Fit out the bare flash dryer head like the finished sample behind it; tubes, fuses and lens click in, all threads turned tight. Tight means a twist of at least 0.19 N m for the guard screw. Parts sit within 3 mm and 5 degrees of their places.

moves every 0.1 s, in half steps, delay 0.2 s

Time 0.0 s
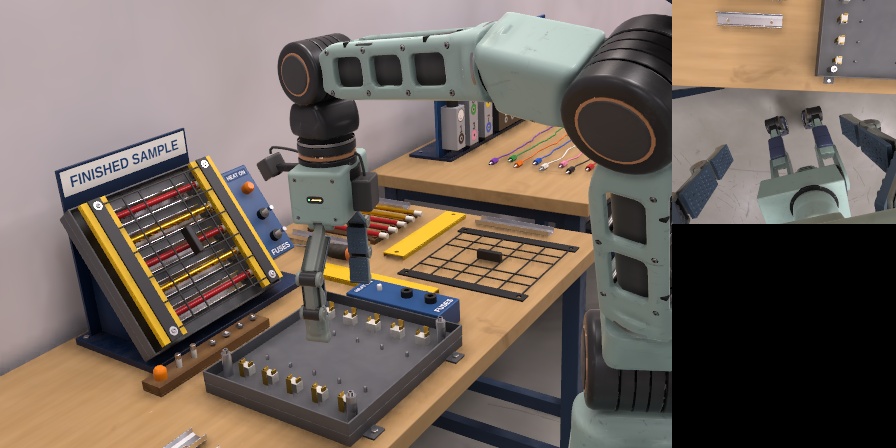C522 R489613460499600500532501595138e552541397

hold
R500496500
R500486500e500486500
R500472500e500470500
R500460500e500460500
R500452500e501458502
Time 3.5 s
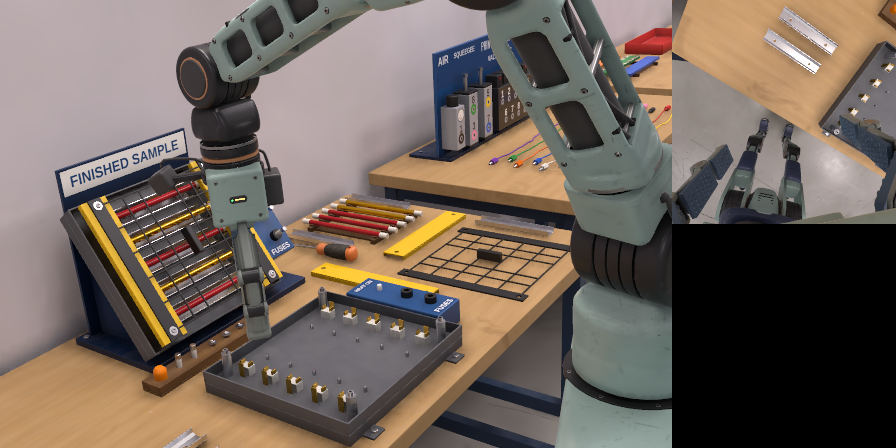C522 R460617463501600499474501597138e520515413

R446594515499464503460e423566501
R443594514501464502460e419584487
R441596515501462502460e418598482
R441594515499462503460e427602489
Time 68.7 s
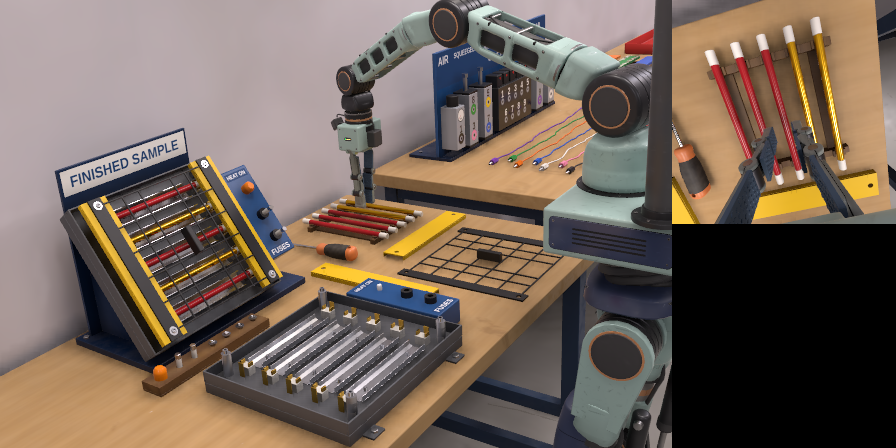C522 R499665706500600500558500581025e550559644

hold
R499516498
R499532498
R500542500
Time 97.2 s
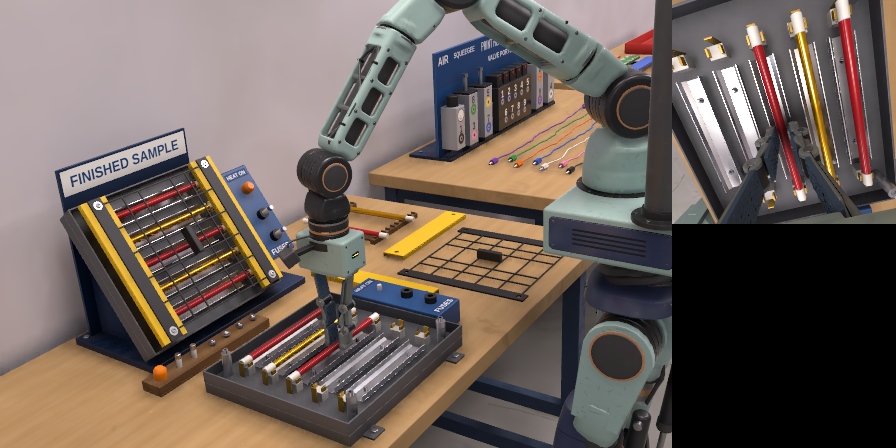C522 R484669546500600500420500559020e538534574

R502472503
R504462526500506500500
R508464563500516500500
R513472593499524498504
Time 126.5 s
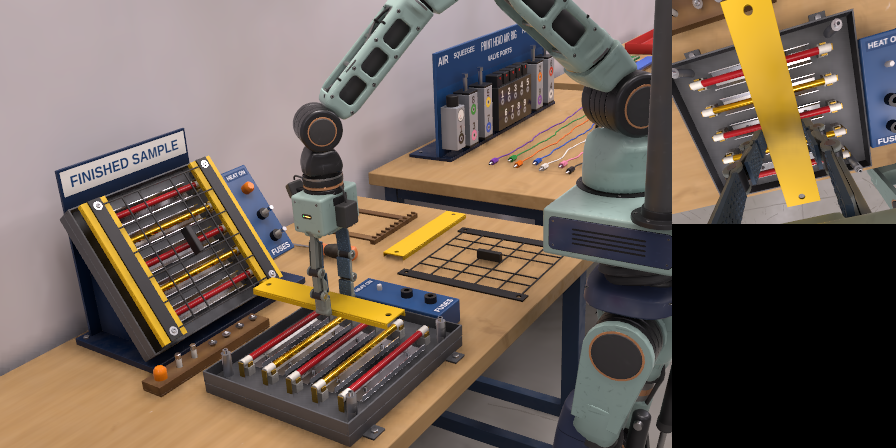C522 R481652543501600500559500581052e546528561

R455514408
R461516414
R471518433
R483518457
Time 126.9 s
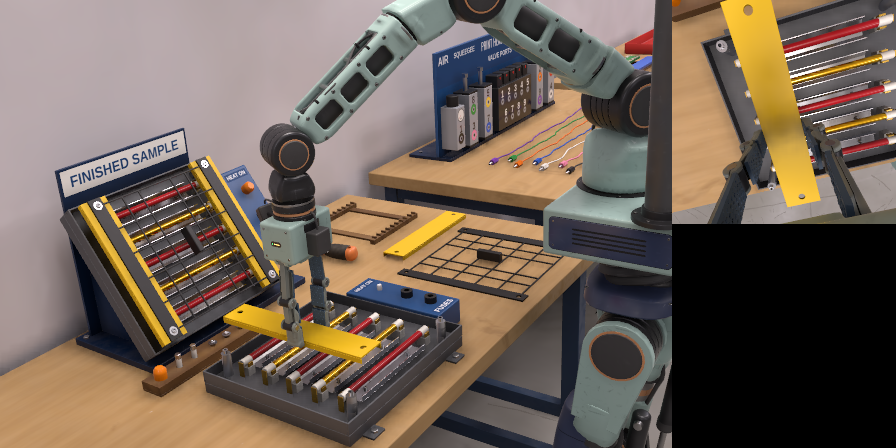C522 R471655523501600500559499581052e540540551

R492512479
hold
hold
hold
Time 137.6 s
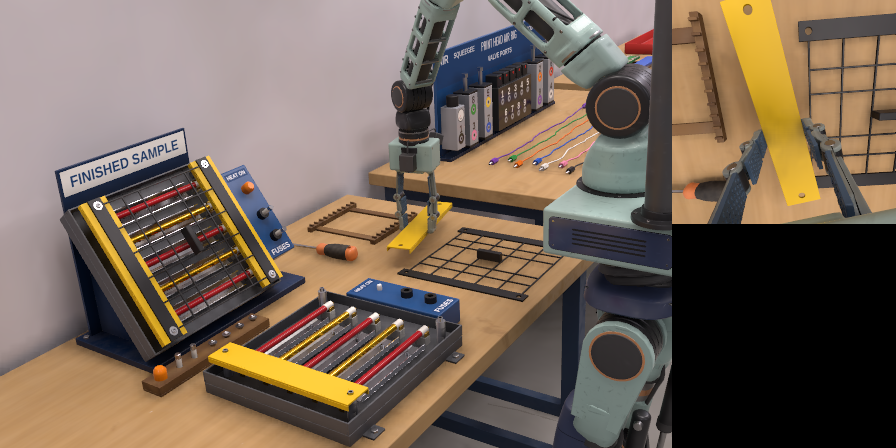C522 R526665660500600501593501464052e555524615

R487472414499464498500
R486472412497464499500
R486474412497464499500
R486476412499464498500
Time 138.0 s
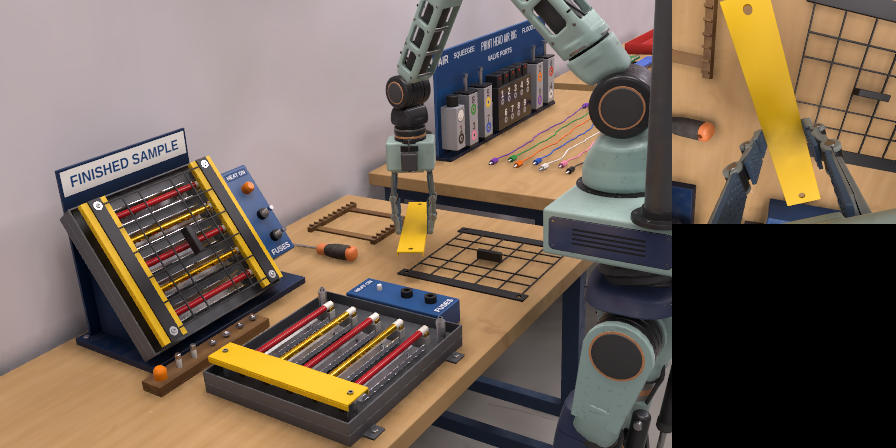C522 R523659641500600500600500491052e559517604

R486480412500466500500
R485484411500466500500
R484486409500464500500
R482488410499464498500
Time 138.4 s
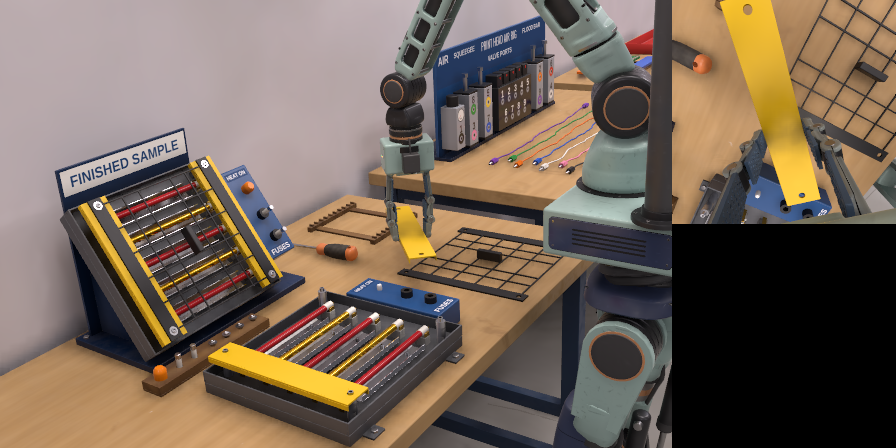C522 R519655622500600500598500518052e563512595

R479492409497466499500
R479494409498466501500
R478498408500464500500
R477502409500464500500
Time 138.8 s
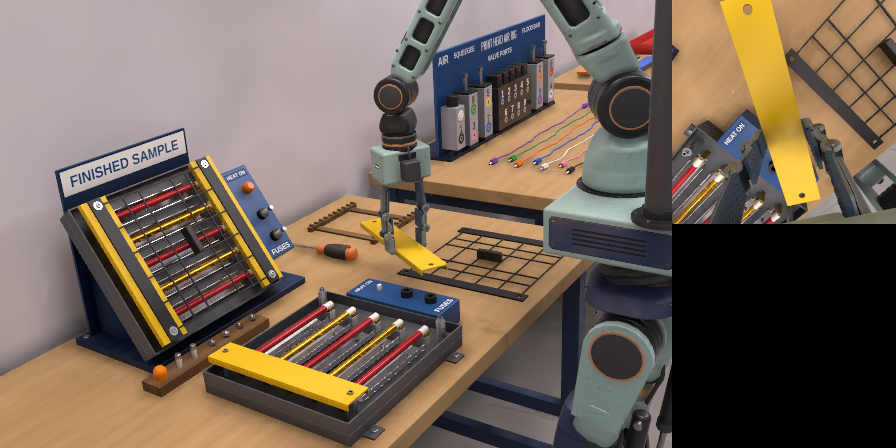C522 R515653602500600500590500544052e564510587

R477506409500464500500
R477508409498464501500
R475510410498464501500
R474514415500466500500
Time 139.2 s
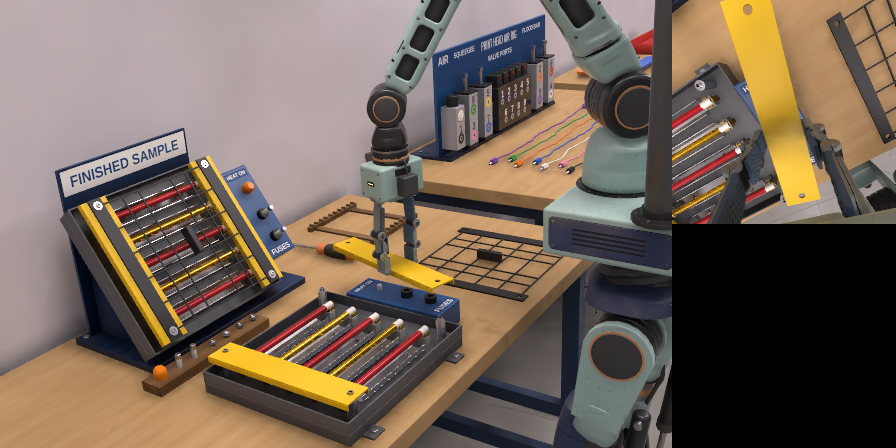C522 R510654582500600500575499566052e561512579

R480516437500476500500
R487514456498484501500
R493508481498492501500
hold
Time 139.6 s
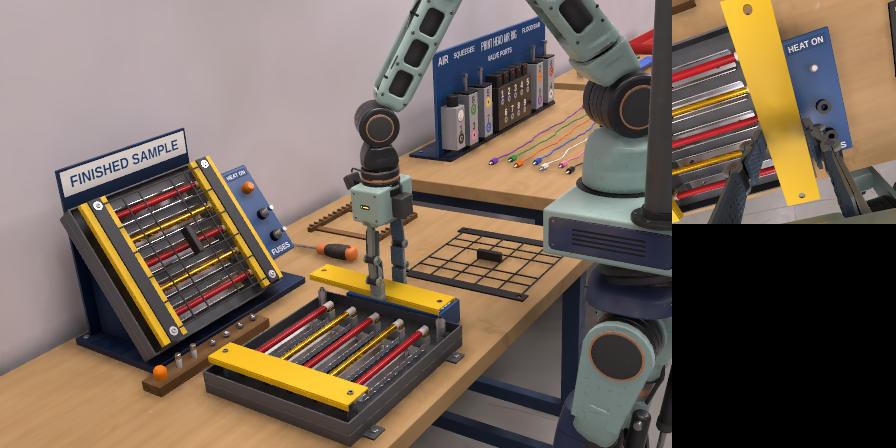C522 R506657567501600501560499580052e557516574

hold
hold
R501512502
R501526502499500498500
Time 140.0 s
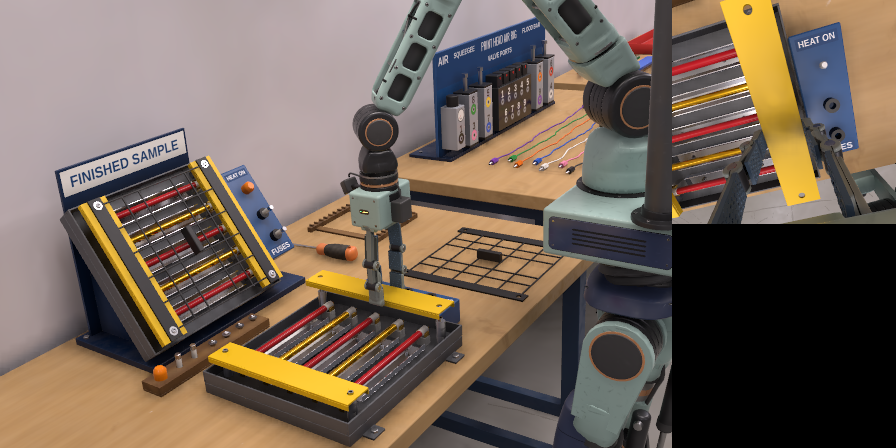C522 R505658566500600500559500580052e556516574

R500528500
R498518501
R500512500
R500510500
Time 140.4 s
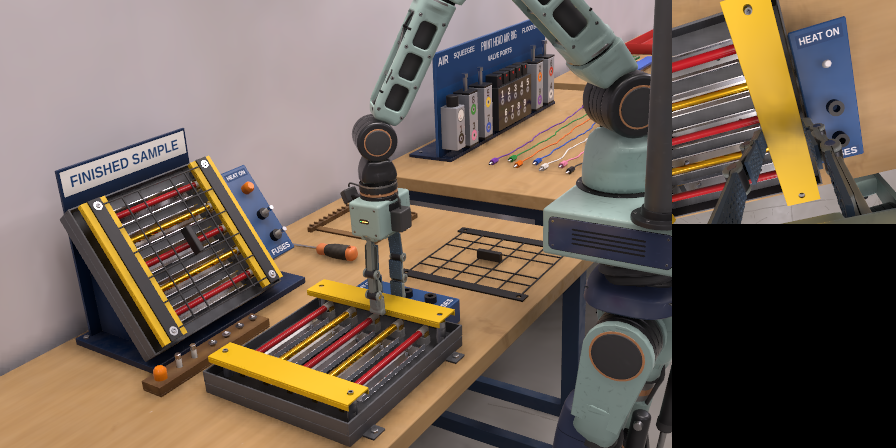C522 R505663567501600500559499581052e552519574

R500508500
R500502500
hold
hold
R500502500500500500510
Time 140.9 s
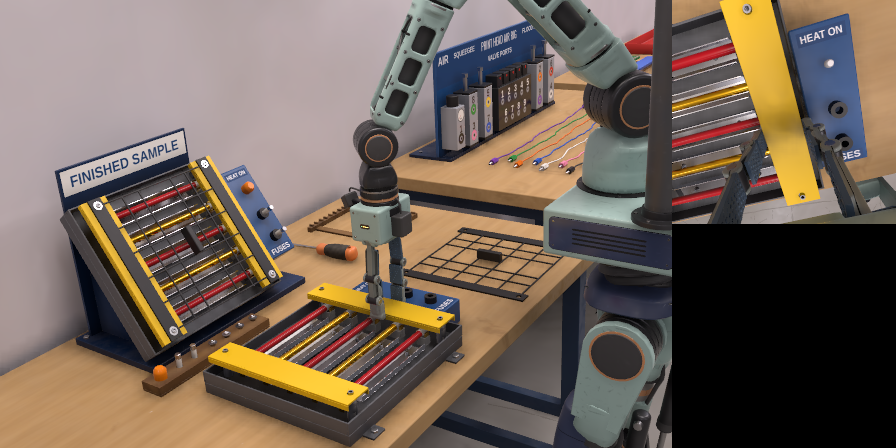C522 R505664567501600500559500580052e551520573

hold
hold
hold
R500488500
R500470500
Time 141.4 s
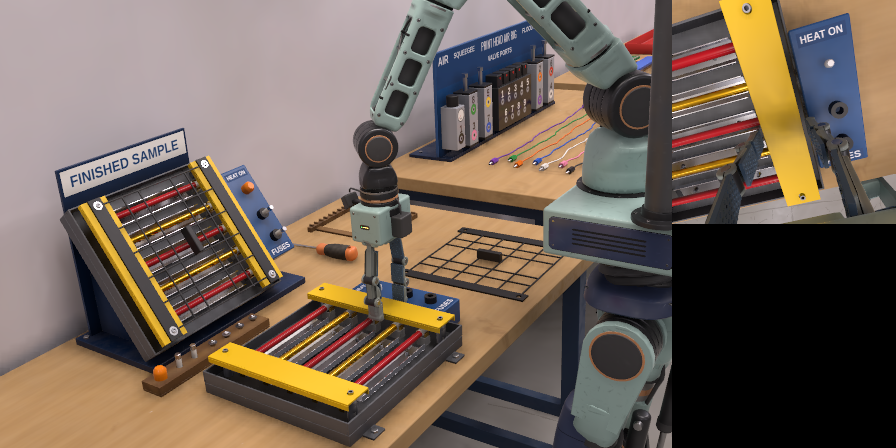C522 R505665567501600500559500580062e551520573

R501456502
R503454501
R500466500
R500484500
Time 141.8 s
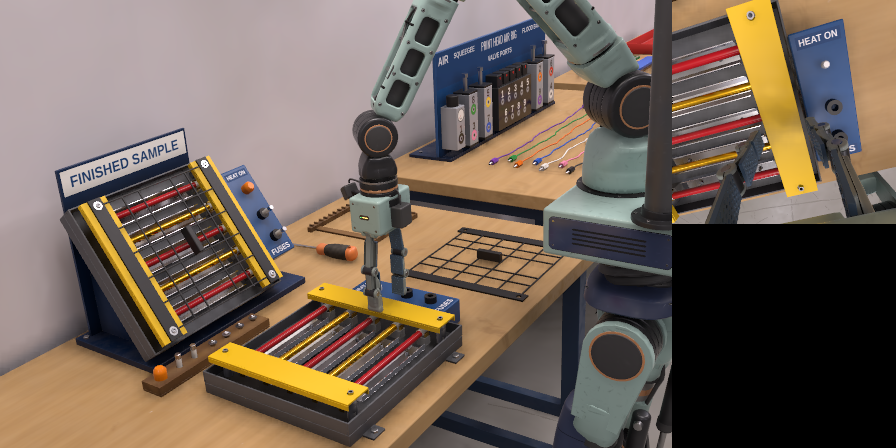C522 R505658567501600500559500580062e557515574

hold
hold
hold
B500502500
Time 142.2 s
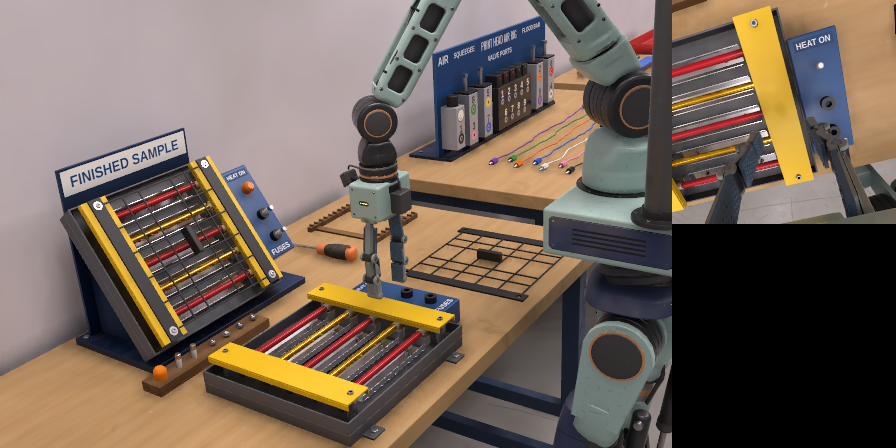C522 R505654567501600500559500580062e558514574

B499504500
B498507500
B497511500
B496514500
B495517500
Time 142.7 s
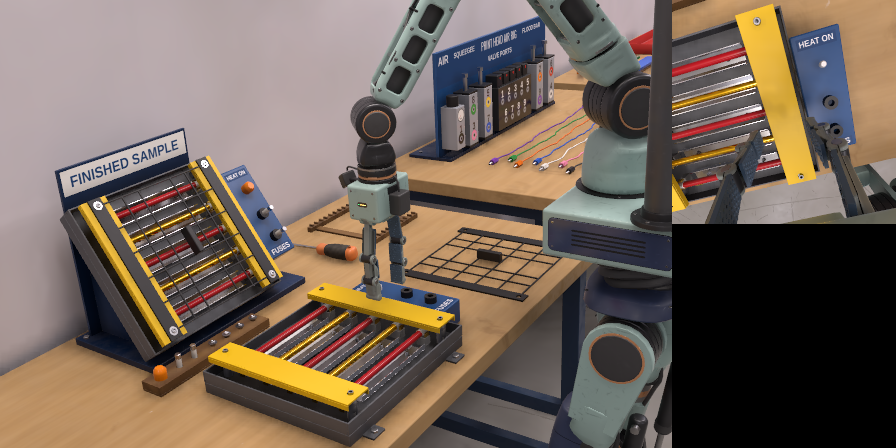C522 R505654565501600500559500580062e557514572

B494519500
B494522500
B493524500
B492528500
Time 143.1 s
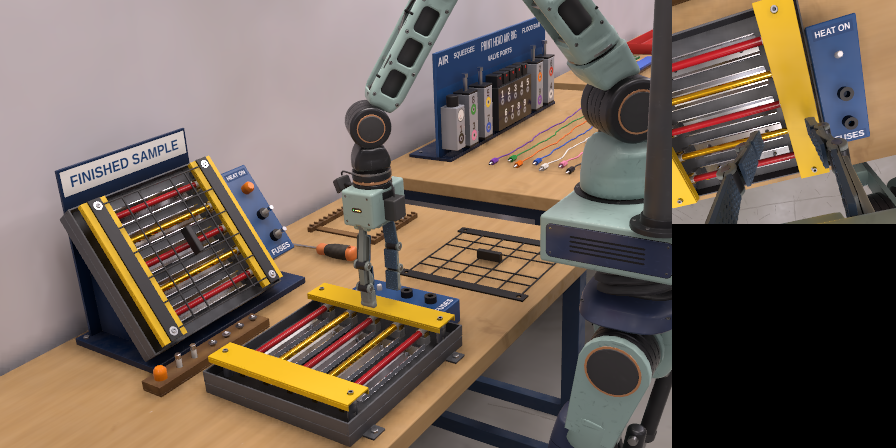C522 R502654557501600500559500580062e554514564

B492529499
B492531499
B491533500
B490534500
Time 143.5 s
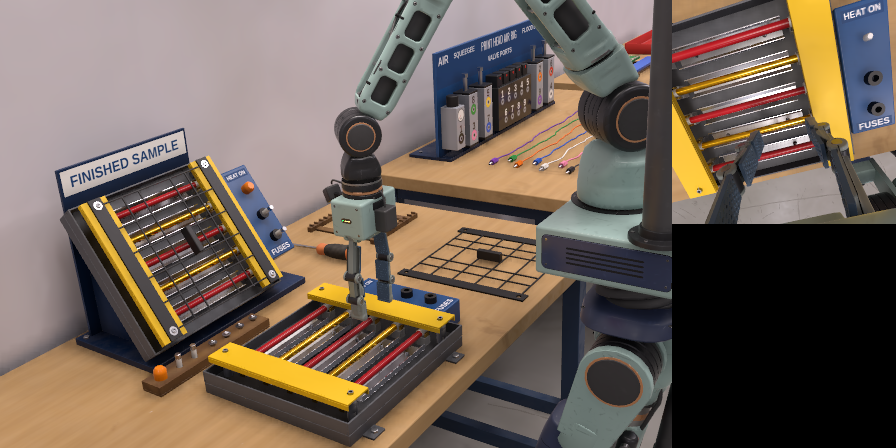C522 R497654546501600500560500580062e549514551

B490535500
B490537500
B489538500
B489539500
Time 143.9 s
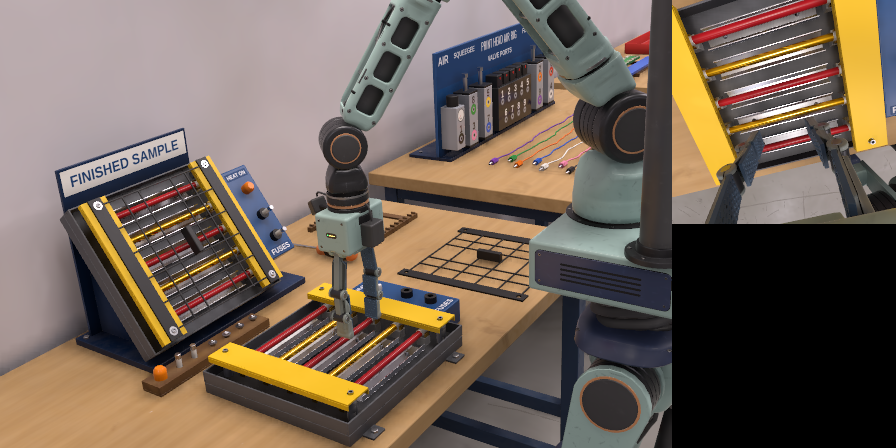C522 R491654531501600500560500580062e543514537

B489539500
B489539499
B489540499
B489539500
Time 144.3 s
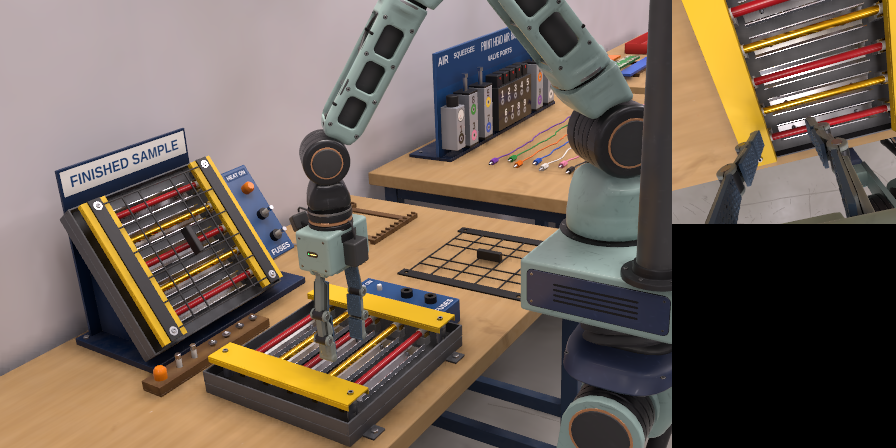C522 R485654514501600500560500580062e537514520

B489539500
R500500500 B489538500
B490537500
B490536500
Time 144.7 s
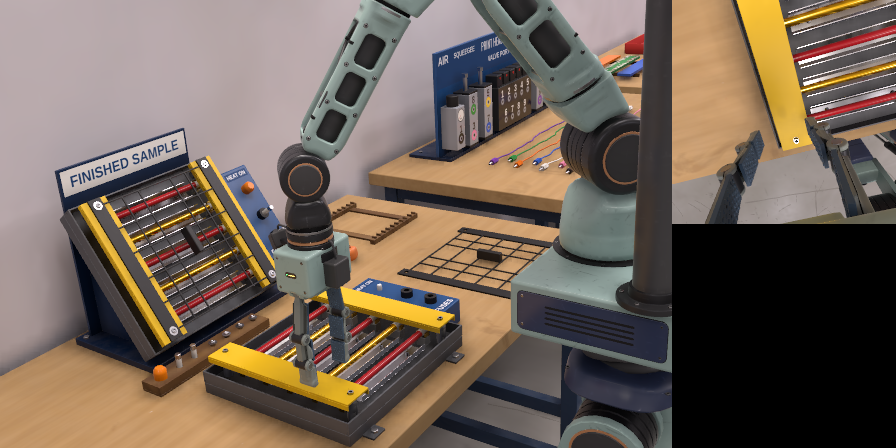C522 R478654498501600500560500580062e530514504

B490534500
B491532500
B492530500
B492528499
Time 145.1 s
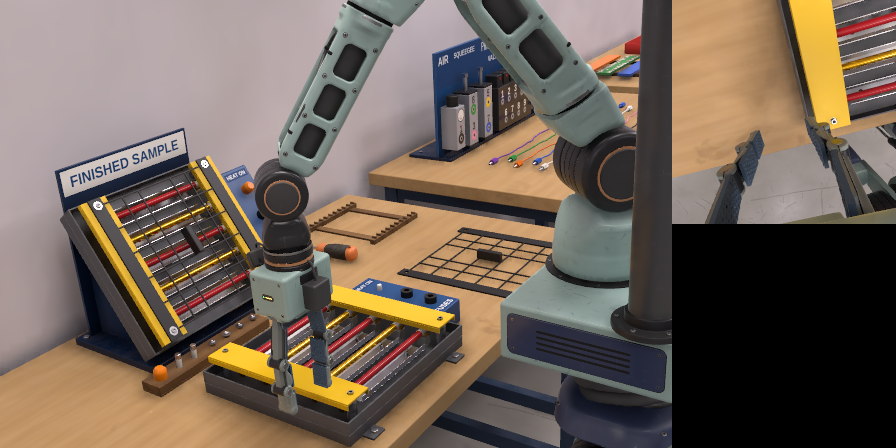C522 R472654483501600500560499580062e525514489

B492526499
B493523500
B494521500
B495518500
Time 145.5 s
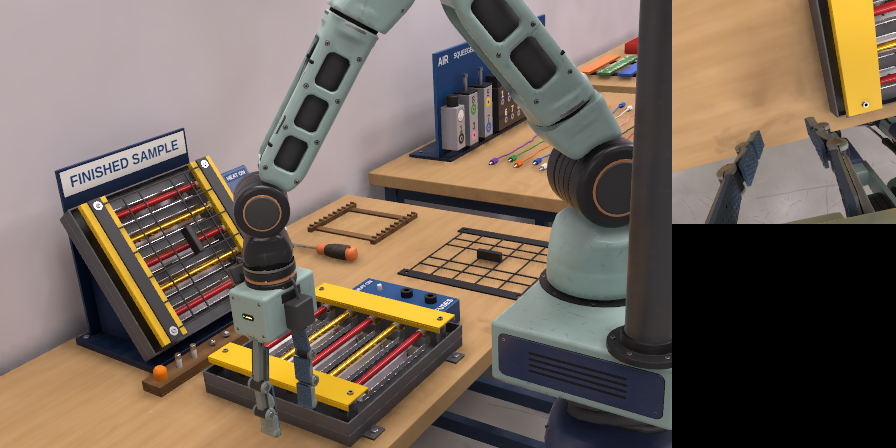C522 R468654471501600500560499580062e520514478

B496515500
B497513500
B497510500
B498507500
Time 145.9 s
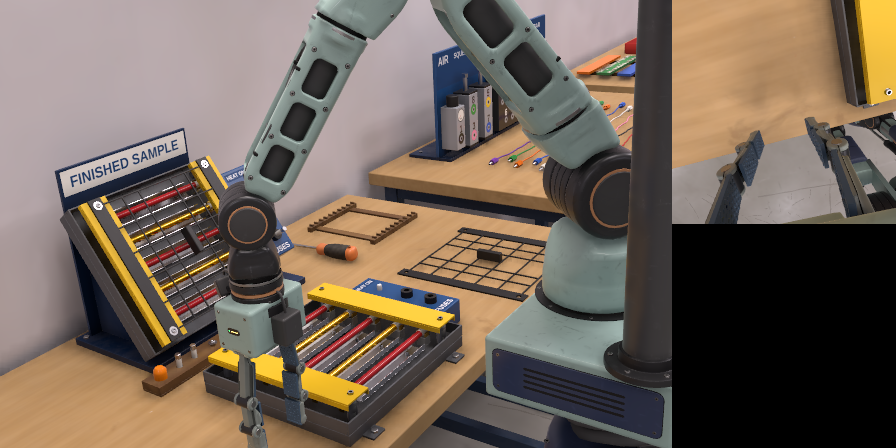C522 R465654464501600500560500580062e518514471

hold
hold
hold
R515496524
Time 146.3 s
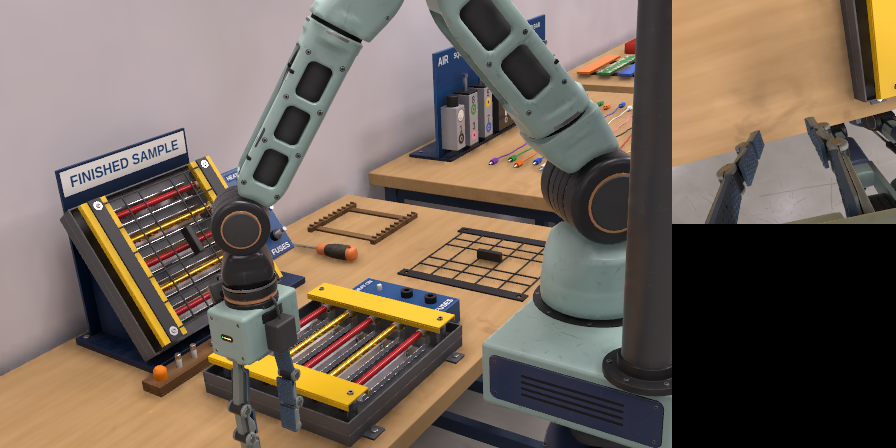C522 R464654462501600500560499580062e517514469

R529494550
R541492578
R549494592500500500466
R553496597
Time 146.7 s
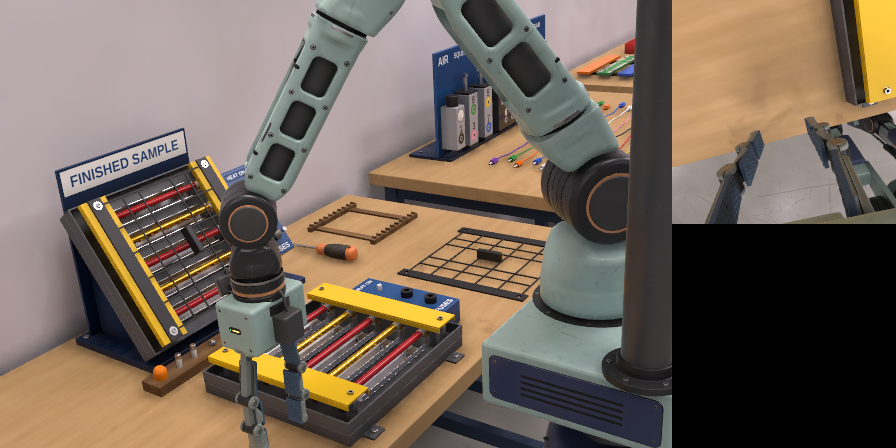C522 R468654469501600500560500580062e520512474

R552498595
R552500595
R553500597
R552500600
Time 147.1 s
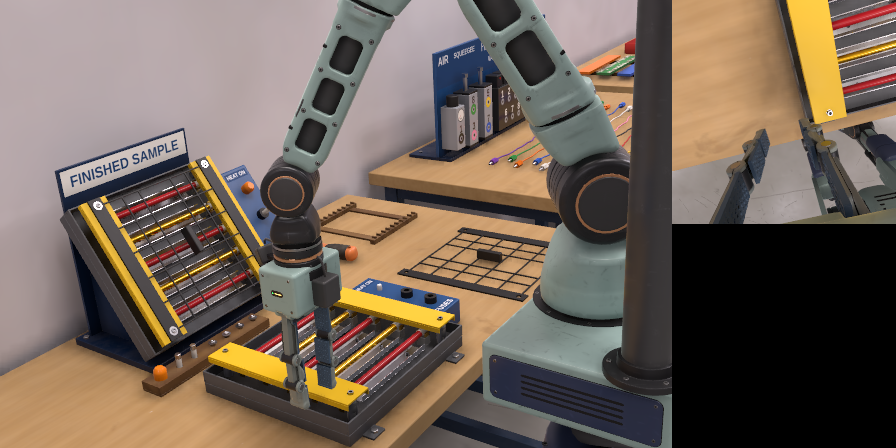C522 R481653493501600499560500580028e527508484

R551500598
R552500595
R551500598
R550502596
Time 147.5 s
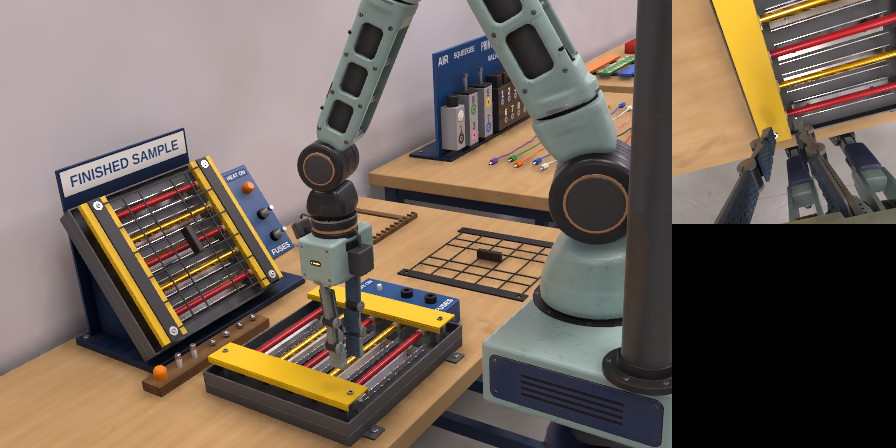C522 R491653512501600499560500580028e533507494

R551502598
R550502596
R550504601
R550504601
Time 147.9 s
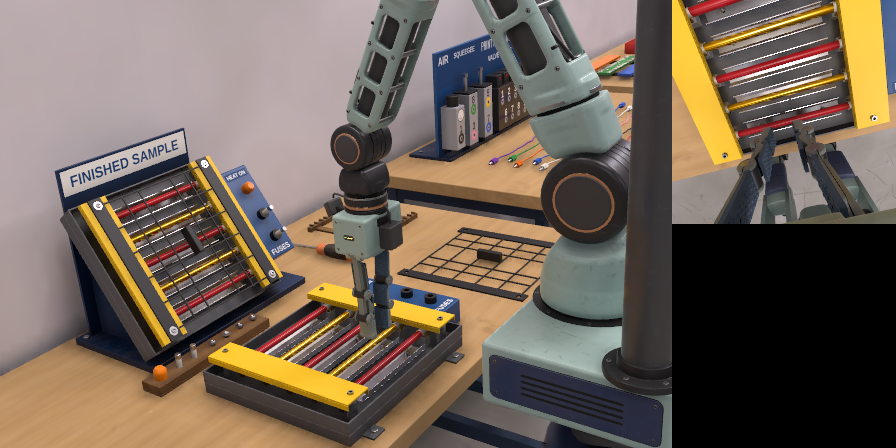C522 R502653533501600499560500580028e537508504

R551504598
R549506594503498501500
R551506598
R550508601
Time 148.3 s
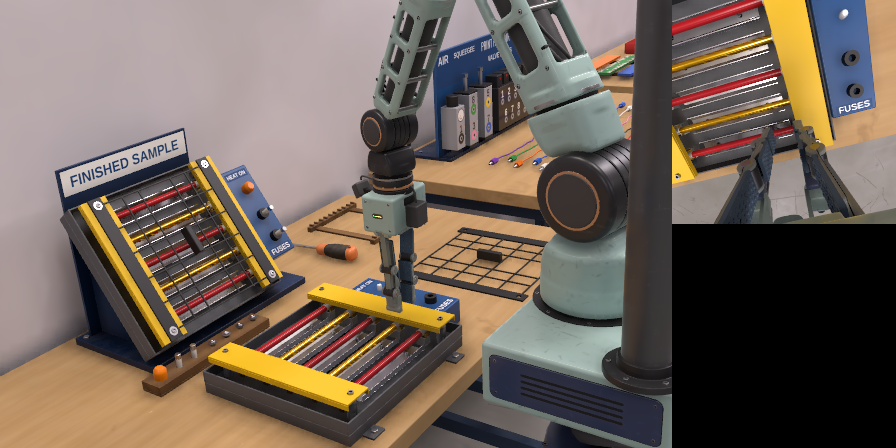C522 R513654554501600499560500580028e540511515

R549508599
R551510598
R552510600
R551510598
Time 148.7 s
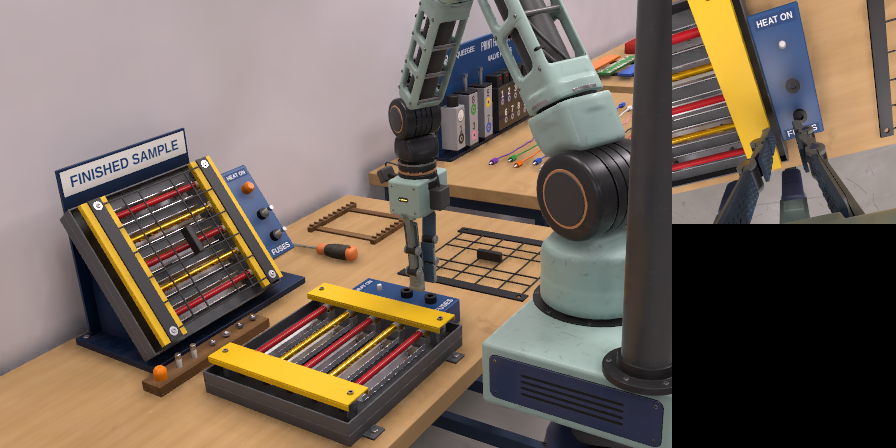C522 R524656575500600499559500581028e545517527

R551510598
R552512595
R553514597
R553514597
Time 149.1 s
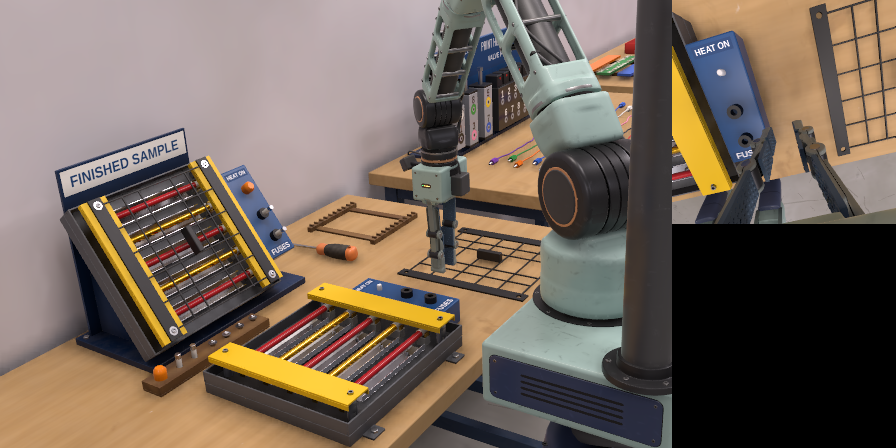C522 R536658597500600499559500581028e550525540

R554514596
R553514594
R553514594503500501500
R555516593
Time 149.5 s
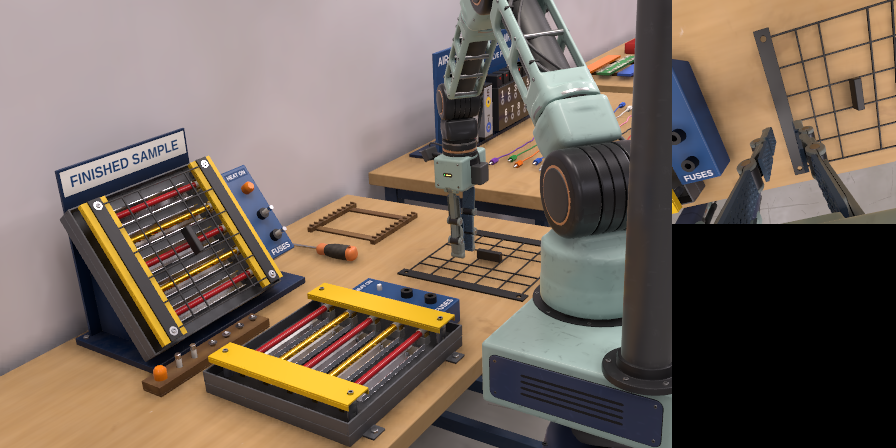C522 R548661618501600499559500581028e556537551

R552516588
R540516569
R527514547
R514508522
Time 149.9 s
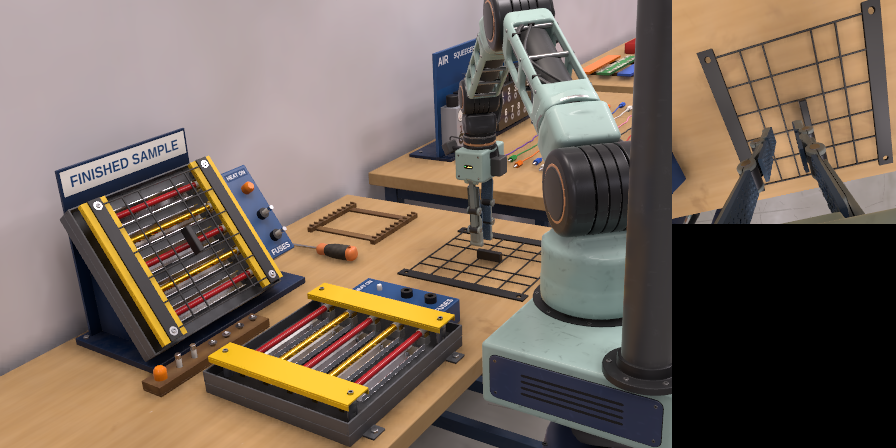C522 R559665637500600499559501581028e562553561

hold
hold
R498498501
hold
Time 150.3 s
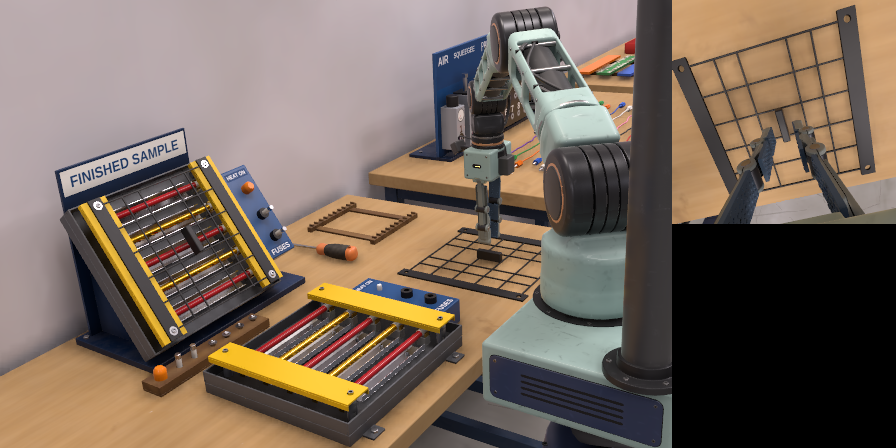C522 R562666641500600500559500581028e563556562

R500504500
R499518498
R501532497
R501540497
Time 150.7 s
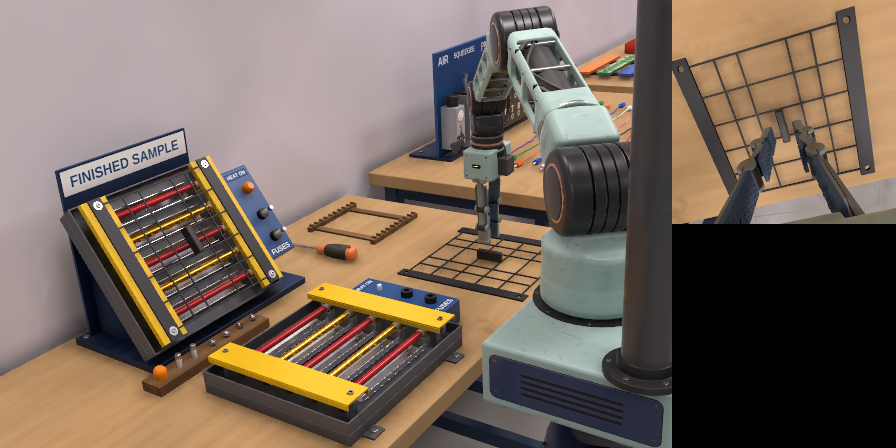C522 R562668641500600500559500581028e563557562

R500538500
R500528500
R500518500
R500508500
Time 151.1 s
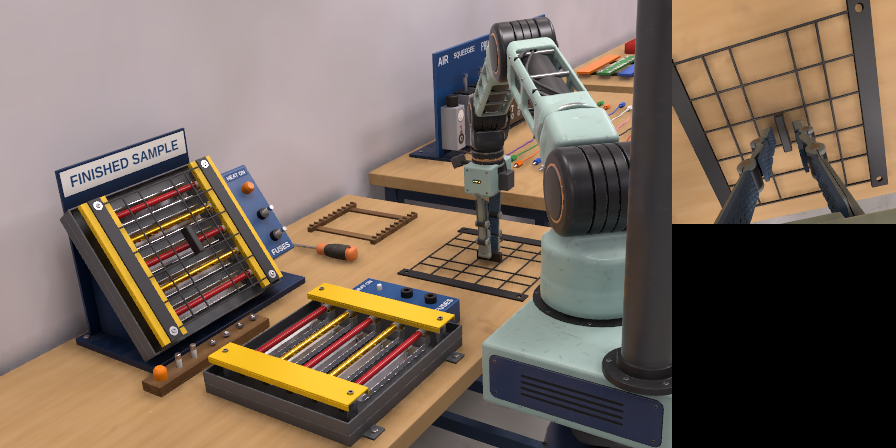C522 R562676641500600500559500581028e563562564

hold
hold
R500500500500500500472
hold
hold
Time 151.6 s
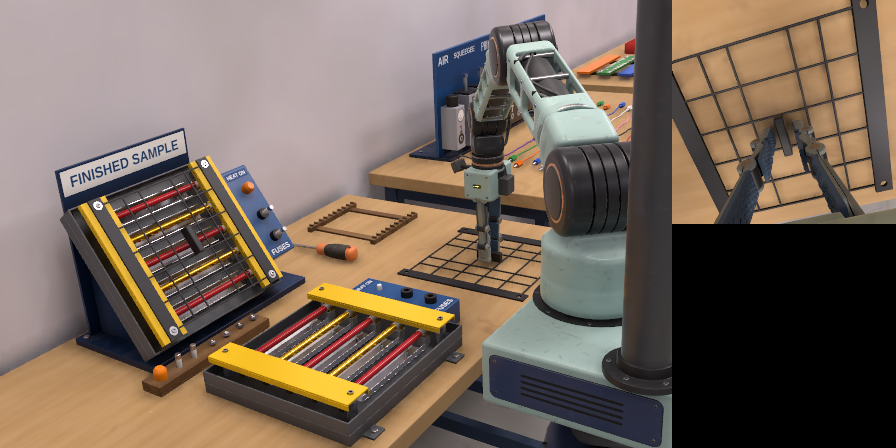C522 R562677641500600500559500581027e563562564

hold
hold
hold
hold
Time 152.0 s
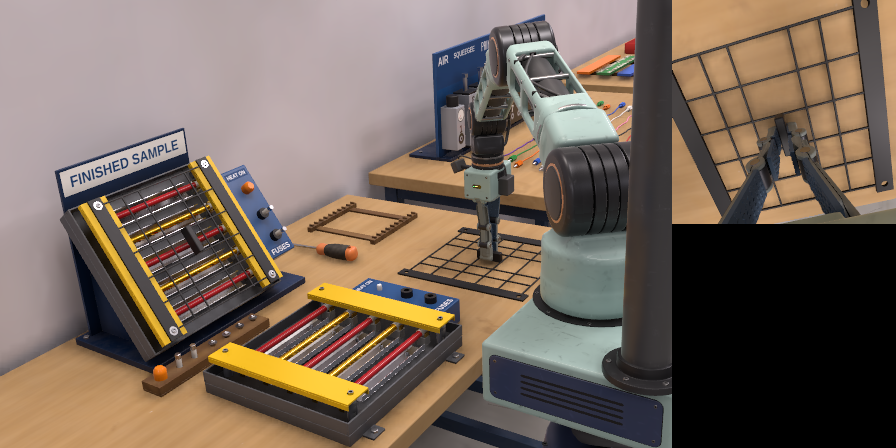C522 R562677641500600500559500581012e563562564

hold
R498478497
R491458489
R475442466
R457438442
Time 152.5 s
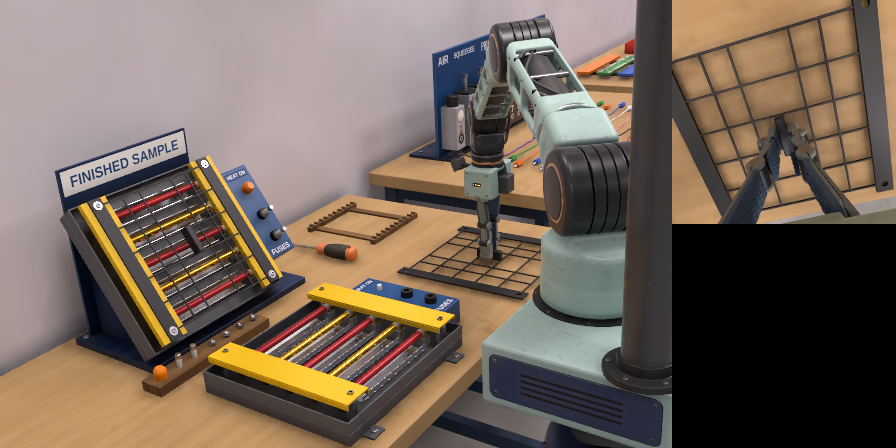C522 R561673640500600500559500581012e563558563

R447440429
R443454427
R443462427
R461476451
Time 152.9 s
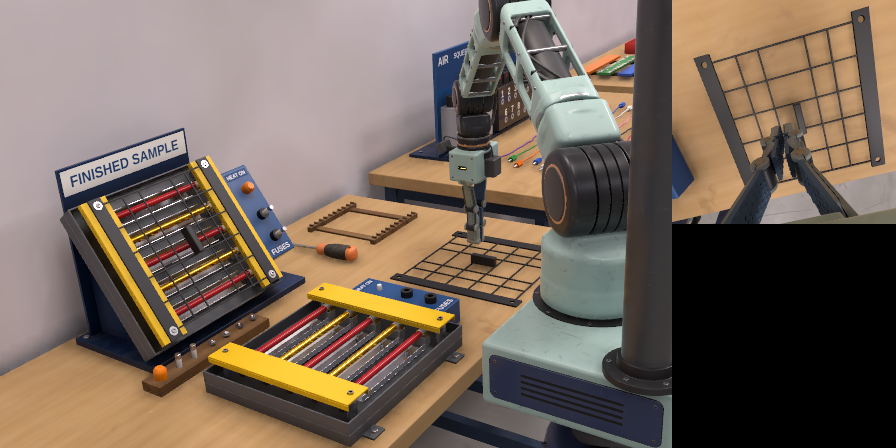C522 R550660626500600501559499581000e557540553

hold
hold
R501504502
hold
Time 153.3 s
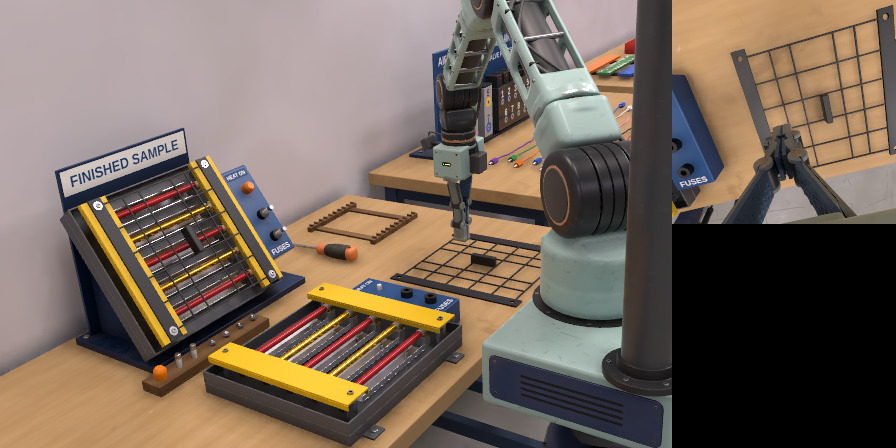C522 R545657620500600500559499581000e554534549

hold
R502502503
R516506518
R532512537
